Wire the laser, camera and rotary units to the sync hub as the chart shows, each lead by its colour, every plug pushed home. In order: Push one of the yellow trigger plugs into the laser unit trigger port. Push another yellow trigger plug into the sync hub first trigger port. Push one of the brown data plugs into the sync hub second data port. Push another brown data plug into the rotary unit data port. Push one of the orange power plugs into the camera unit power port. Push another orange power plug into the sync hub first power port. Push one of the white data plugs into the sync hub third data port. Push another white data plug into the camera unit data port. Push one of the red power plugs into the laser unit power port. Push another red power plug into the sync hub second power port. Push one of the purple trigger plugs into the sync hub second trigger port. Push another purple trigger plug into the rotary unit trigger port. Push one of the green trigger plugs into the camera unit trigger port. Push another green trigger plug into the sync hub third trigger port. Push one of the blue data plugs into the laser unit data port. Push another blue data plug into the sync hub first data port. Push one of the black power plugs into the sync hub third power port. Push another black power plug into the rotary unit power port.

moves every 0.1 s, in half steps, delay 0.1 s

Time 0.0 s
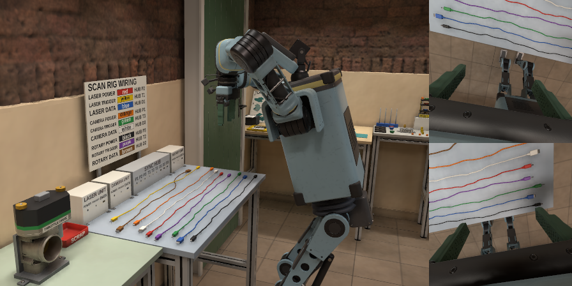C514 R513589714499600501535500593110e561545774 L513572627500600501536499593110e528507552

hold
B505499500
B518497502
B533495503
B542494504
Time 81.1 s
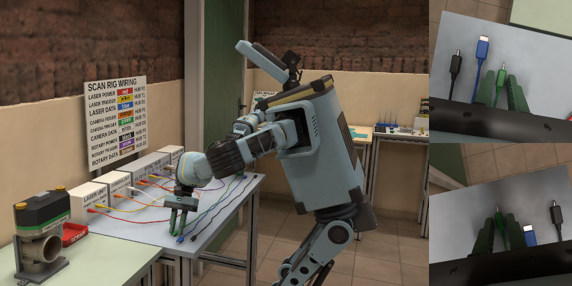C514 R533661749514590541594500466022e569585785 L469661575484591461407500538022e510583532

R500500500500502502478 L500500500500500500478
hold
R500500500500500500500
hold
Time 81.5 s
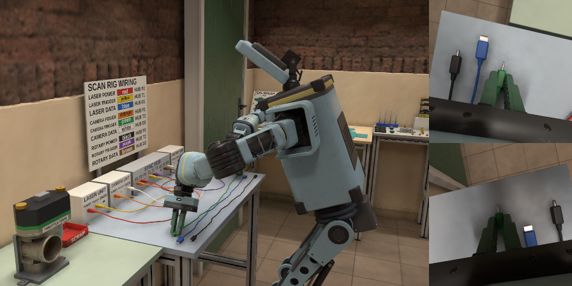C514 R533661749514591540594501465012e569585785 L469661575484591461407500538012e510583532

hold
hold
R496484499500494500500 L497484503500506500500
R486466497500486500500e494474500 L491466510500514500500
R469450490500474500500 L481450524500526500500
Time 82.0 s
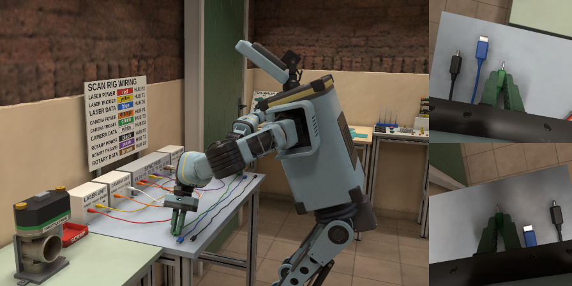C514 R533660749513590541594501467012e569584785 L469660575484591462408500539012e510582532

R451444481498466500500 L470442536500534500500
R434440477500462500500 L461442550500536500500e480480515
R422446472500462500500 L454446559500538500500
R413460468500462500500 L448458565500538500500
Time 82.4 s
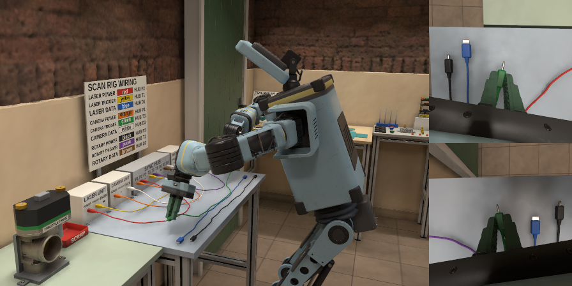C514 R523648745504591542599501489013e564577783 L463649582475591466419500559012e508579533

R409474467500462500500 L448472567500538500500
R407488466500460500500 L445484571502538500500
R407496466500460502500 L445494571502538500500
R408500464500462502500 L446500573502538500500
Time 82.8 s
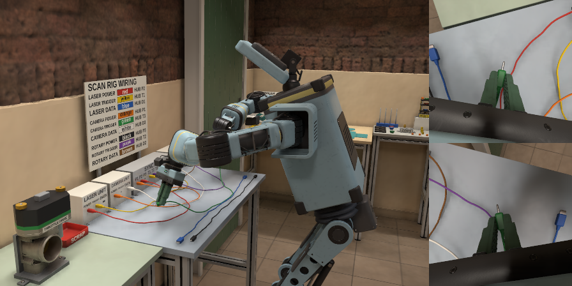C514 R504642738492590542598500518012e554573775 L452642597467591475439500579012e501578541

R408500464500462502500 L447500571500540502500
R408500462500460500500 L447500569500538502500e470496546
R408500462500460502500 L447500571500538500500e472494546
R408502464500462502500 L446500573502538500500e473498549
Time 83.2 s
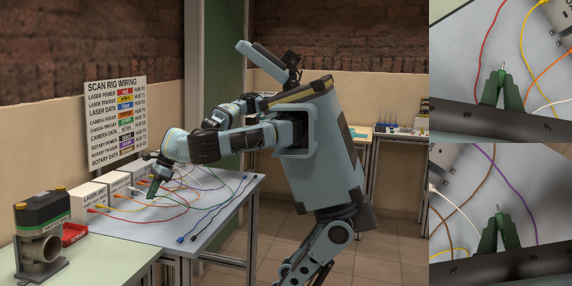C514 R484641730481590538589500545012e545573766 L440642612461591485464500593012e493578551

R408502464500462502500 L449500572502538500500
R408502462500460502500 L449500570500538500500
R408500462500460502500 L449498570500538500500
R408500462500462500500 L449498572501538502500
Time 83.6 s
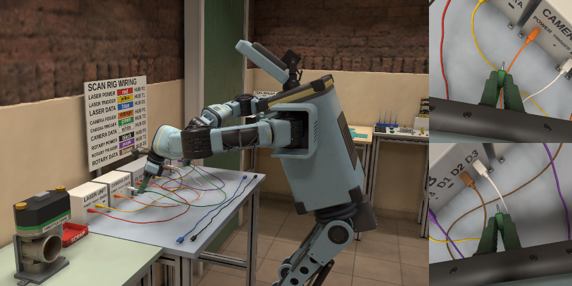C514 R465641722471590531572500569012e537574755 L429642628459591497492499600012e488578562

R412502463500462500500 L451502570501538502500
R425514469500460502500 L458518560500540500500
R442526477500462502500 L470532546500538500500
R467538485500472502500 L485540527502528500500
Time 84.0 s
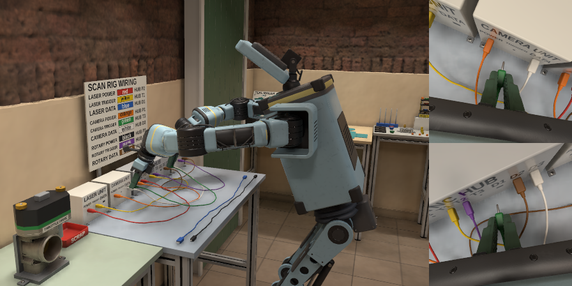C514 R446642714463591521550499587012e531578742 L419643642459591510521499598012e484580574

R485540492500482502500 L495538511502516500500
R496526499 L500526502500508500500
hold
hold
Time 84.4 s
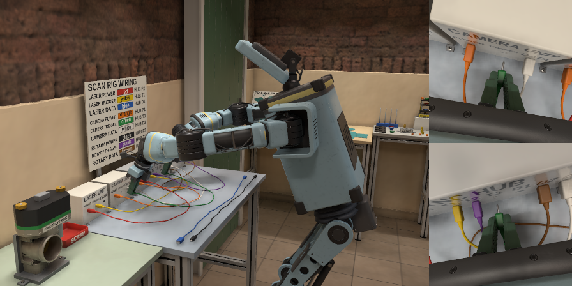C514 R442649712460590516536500593012e530583739 L416650646461591516535498594012e483584577

R502502500
hold
hold
hold
R495498503 L491498496
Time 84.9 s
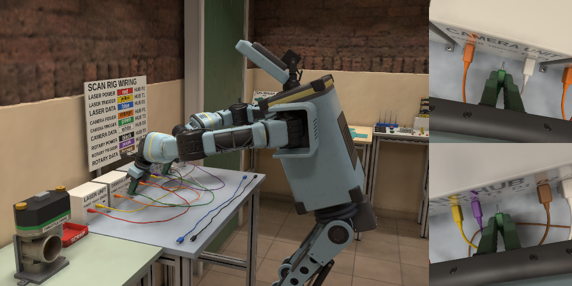C514 R442650712460590516536500593012e531583739 L416651646461591516535499594012e483584577

R491498504 L484498492
R489500503 L484498496
R489500503 L489500501
R491500504 L491500504
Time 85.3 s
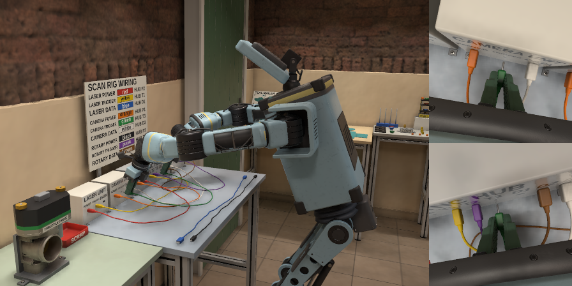C514 R440649713460590516536500593012e530583737 L414650645461591516535498594012e483584578

R491500504 L491500502
R491500504 L491500504
R489500503 L488500505
R482498508 L482500506
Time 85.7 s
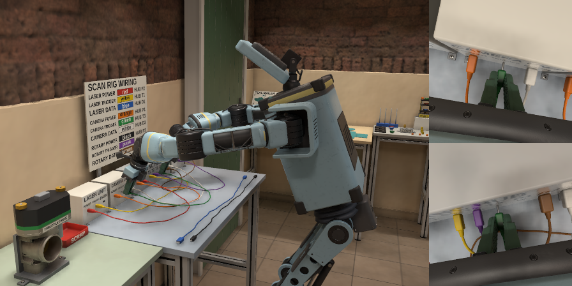C514 R438650714460590515536500593012e530584735 L412650646461591516535498594012e483584580

R475498510 L475500508500500502500
R470498511 L473500510
R472498512 L473500510
R475498510 L475500508
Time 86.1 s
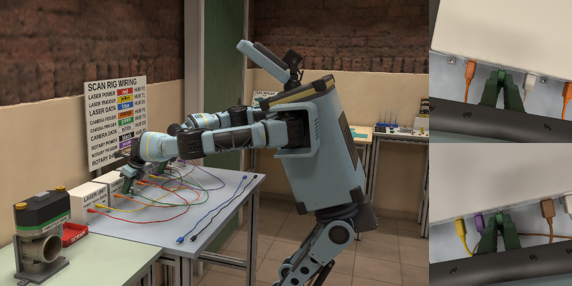C514 R436649714462591515536500593012e528585729 L410650647462591515535499594012e482585584

R479498509 L480500507
hold
hold
R491498504 L491500502
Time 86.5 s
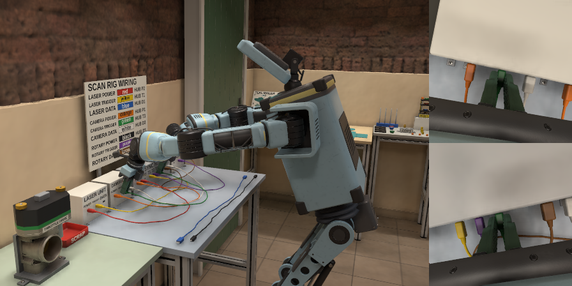C514 R435649715463591515536500593012e528586727 L409650647462591515535499594012e482585585

R502500500 L502500499
R504498499 L504500499
L502500499
hold
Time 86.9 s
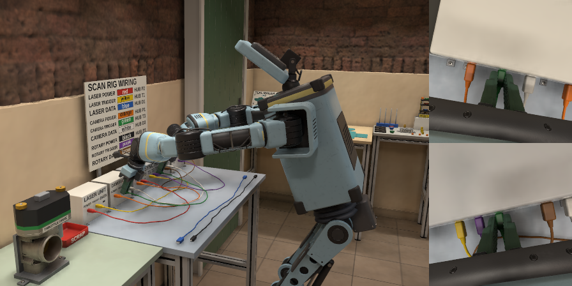C514 R435650715460590515536500593012e529584732 L409650647461591516535499594012e482585583

hold
R502498500500500500510 L502500499500500500510
hold
hold
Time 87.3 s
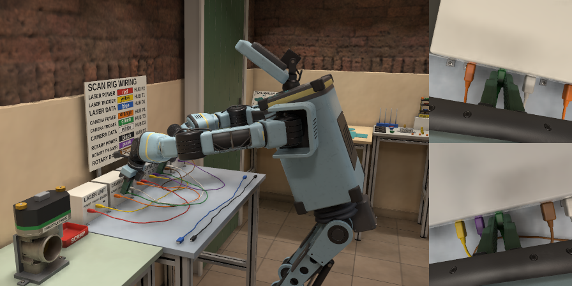C514 R436650715460590515536500593017e529584732 L409650647460590516535499593012e482585582

hold
R502492500500504500500 L500490498500496500500
R508476502500510500500 L503474495500490500500
R521464505500518500500 L513462483500480500500
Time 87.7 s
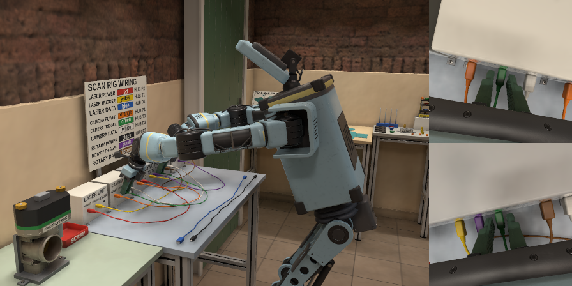C514 R436649715460590515537500593022e529584733 L410650646460591516534499594022e483584582

R543464511500528500500 L525460465500470500500
R564474514500536500504 L538468448500464500504
R582488519500538498500 L550484434500462500500
R590498519500538498500 L556496427500462498500e519484435
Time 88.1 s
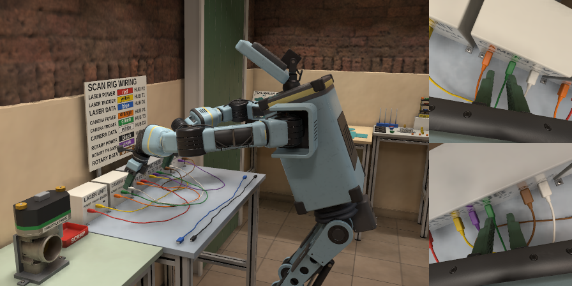C514 R445642717463590523554501584025e531578741 L415642640458590507515499599024e484580574

R592500519500538500500 L558500426500462498500
R594500520499538498500 L558500426498462500500
R594500522499538498500e524484543 L558502426498462500500
R594502520500540498500 L558502424500462498500
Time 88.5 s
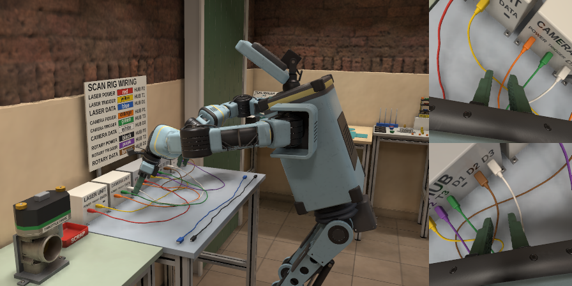C514 R464641721471590532575501566026e536574753 L427641624458591495487499599026e488577561

R595502518500540498500 L560502425500462498500
R595500518500538498500 L560500426500462500500
R594500520500538498500 L560500426498462500500
R596502518500540498500 L560500426499460498500
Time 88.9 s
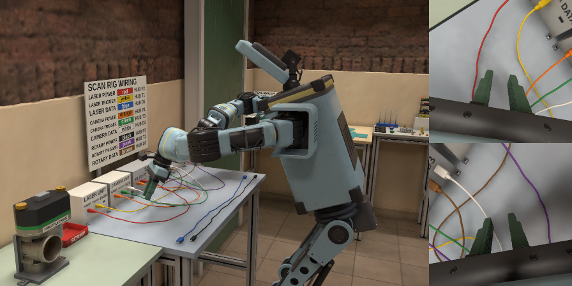C514 R484641725481590539591501542026e542572762 L440641608461591484460498591026e495577548

R596502518499540498500 L560502426500460498500
R595500518499538498500 L560502426500462498500
R595500516500538498500 L560500426498462500500
R595500516500538498500 L559500428498462500500
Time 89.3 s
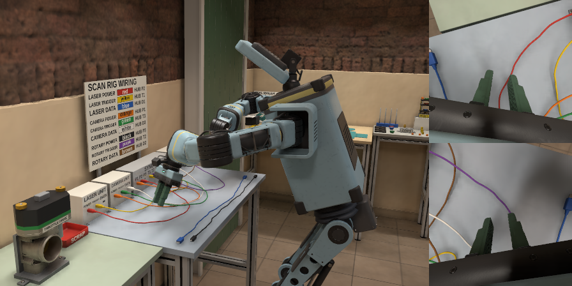C514 R504641729493591542599501515026e548573770 L453642592468591474435499576026e503578538

R595500516500540498500 L559502428500462500500
R595506516500540498500e532490529 L562508427500462498500
R593514515500538498500e530484526 L561516429500462498500
R581520512500536500500e531496524 L553522437498464500500
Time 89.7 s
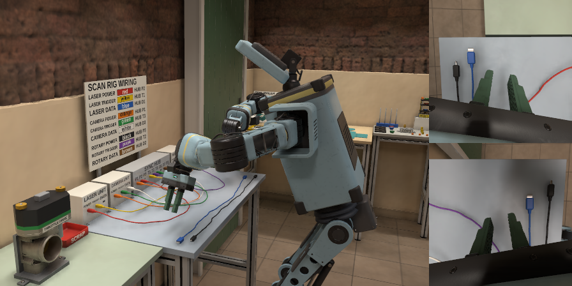C514 R524642733505590542599501487026e556573777 L466642576477591466416499555026e514577528

R562524509500530500500 L538522454498472500500
R537518507500520498500 L523518473500480500500
R516510502 L511510488
hold
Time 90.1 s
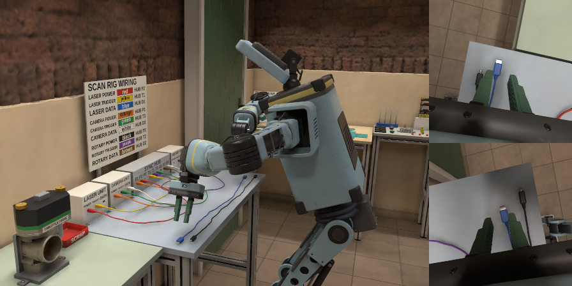C514 R538646735513590541594501466026e561574781 L475647566485591461406499535026e521577523

hold
hold
R500512502498498500500 L499512498
R501528502 L496528493
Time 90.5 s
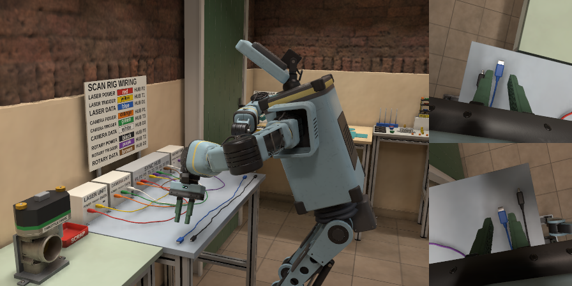C514 R538646735514590540594501465026e561575781 L475647566485591461406499535026e522577523

R503550503500496500500 L495548488
R503562503500494500500 L495560488
R503554503500496500500 L496554491
R501536502 L498538493500500500500
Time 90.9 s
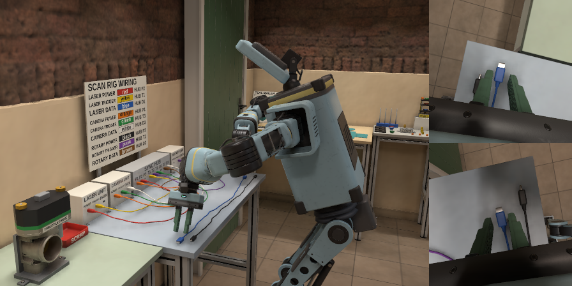C514 R539656736513591540595500468026e561580780 L474656564485591461406500534026e521579524

R500518500 L499518498
L500506498
R500500500 L500500500
R500500500500500500474 L500500500500500500474
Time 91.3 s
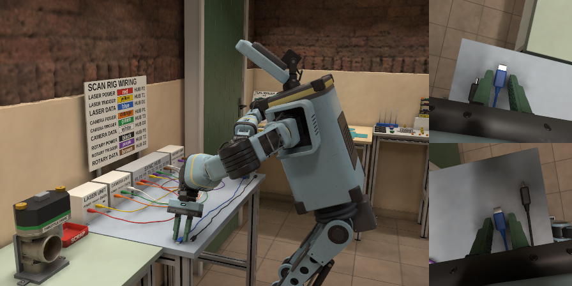C514 R539661736513591540595500468026e561583780 L474661563485591461406499534026e520580525

hold
hold
hold
hold
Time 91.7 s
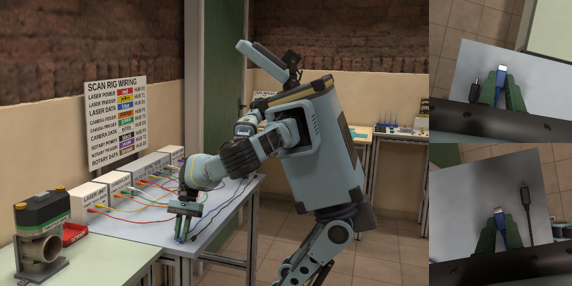C514 R539661736513591540595500468016e561583780 L474661563485591461406499534016e520580525

hold
R496484501500494500500 L497484503500506500500
R487466501500486500500 L490466508500514500500
R468450496500476500500 L475450516500526500500
R448442493500466500500e480454489 L462442528500534500500
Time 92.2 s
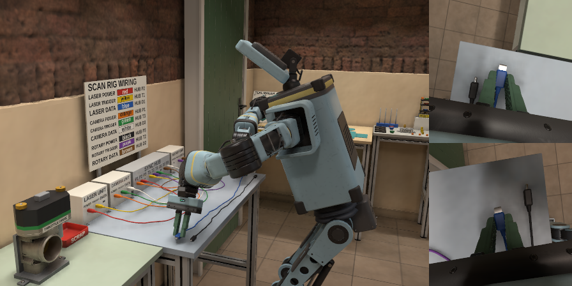C514 R537656736510591541597500475016e561581780 L472657564482591462409499541016e521579524

R430440492500462500500e475448483 L447440538500538500500
R420446492500462500500 L439446546500538500500e471488517
R410460490500462500500 L433458551500540500500
R408474489500464500500 L431470553500540500500
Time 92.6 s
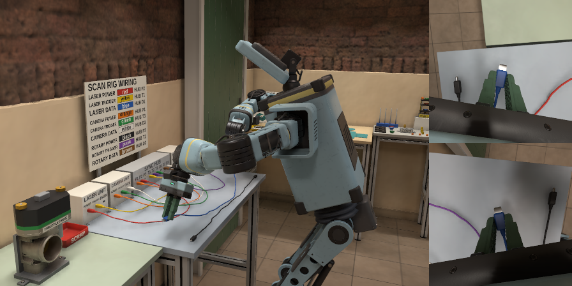C514 R522644734498590543600500503016e556571777 L461644572472591469424499565016e517577526

R406488489500464502500 L429486554500538500500
R404496488500462502500 L429494554500538500500
R404500488500460502500 L428500556500540500500
R404502486500462502500 L429500554501540502500
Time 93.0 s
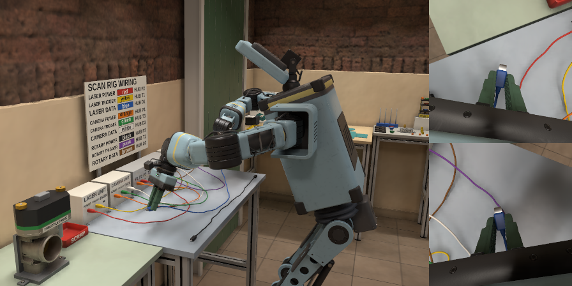C514 R501641731487590541595500530016e550569771 L445641584465591478446500584016e508577533

R404502486500462500500 L430500555501540502500
R404500486500462500500 L430500557502540500500e463496542
R404500488500462502500 L430500557500538500500
R404502486500462502500 L430498557500538502500
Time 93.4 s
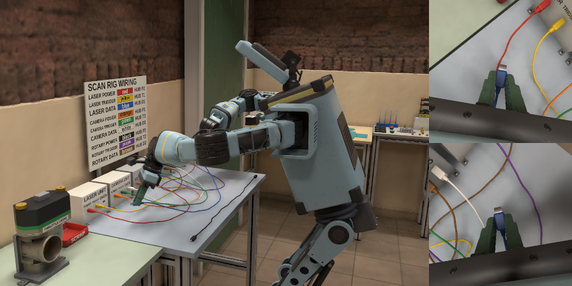C514 R481641728477591536583500555016e544569764 L430642596460591490473499596016e500577541

R404502486500460502500 L432500557500540502500
R406502487500460502500 L432500555502540500500
R406502487500462502500 L432500555502540500500
R409504485500462502500 L433502553500540500500
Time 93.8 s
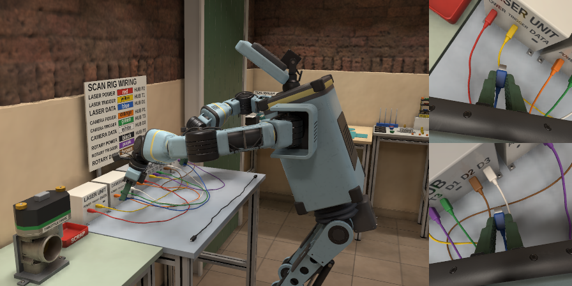C514 R460641725467590527564500577016e538571757 L415642608458591502502499600016e493578552

R421514486500462500500 L445516546500538502500
R439524489500464500500 L458530537500538502500
R465538493500472502500 L476540521500530500500
R486540497500482502500 L491538510500518500500
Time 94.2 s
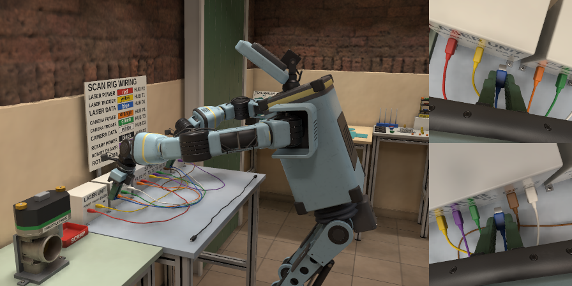C514 R445645722462591518541500591016e533577747 L404646618460591514530499595016e487581564

R498528500 L500526502
hold
L500500498500500500500
hold
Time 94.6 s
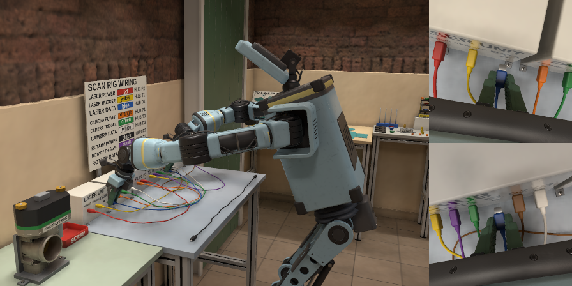C514 R444649722460590515536500593016e533580746 L404650618461591516535499594016e487584566

hold
R495502503 L496500501
R491502504 L490500499
R491500502 L487500501
R491500502 L491500504
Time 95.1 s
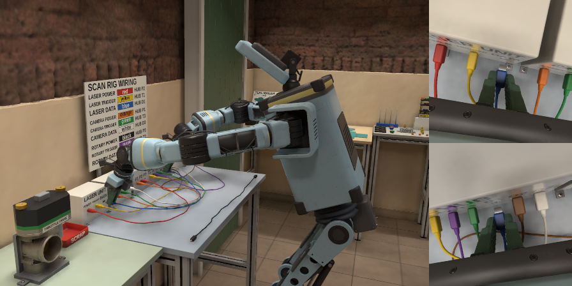C514 R443650723460591516536500593016e533581746 L403650618461591516535499594016e486584567

R491500504 L493500504
R491500504500498500500 L491500504
R489498503 L489500503
R489500503 L488500505
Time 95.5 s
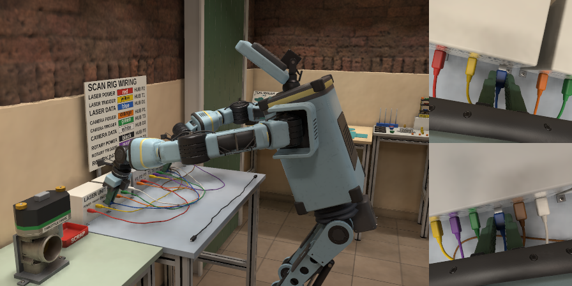C514 R441649723460591515536500593016e532581744 L401650619461591516535499594016e486584569

R484502506 L482502506
R479502509 L479502509
R475502510 L475502510
R474502512 L475502510
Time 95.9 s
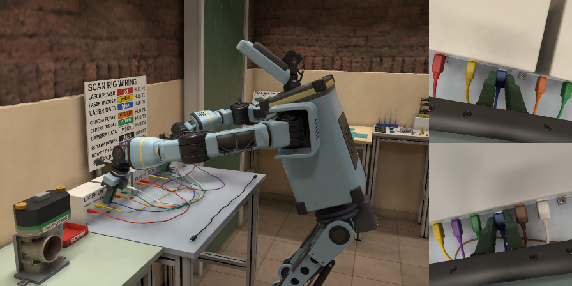C514 R440649724462591515536500593016e531582741 L399650619462591515535499594016e485585572

R481502510 L482502508
hold
hold
R493502504 L493502502
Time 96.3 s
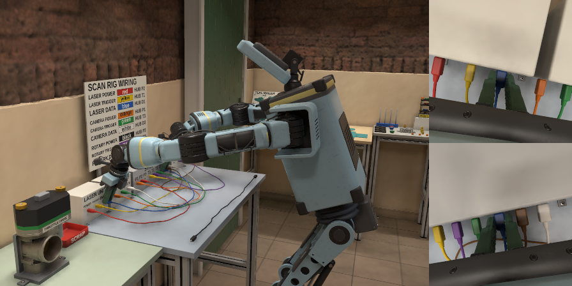C514 R439649724462591515536500593016e531583739 L399650620463592515535499594016e484585575

R502502500 L502502499
R504502499 L504502499
hold
hold
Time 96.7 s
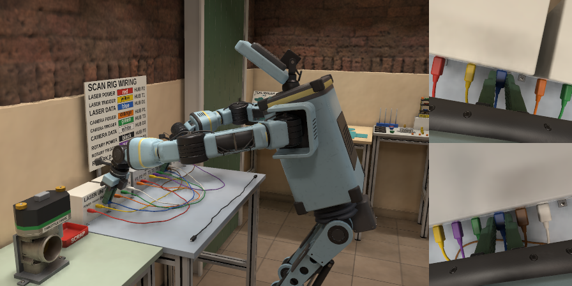C514 R439650724460590515536500593016e531582742 L399650620461591516535499594016e485585571

R504502501500500500510 L502502499500500500510
hold
hold
R500498498
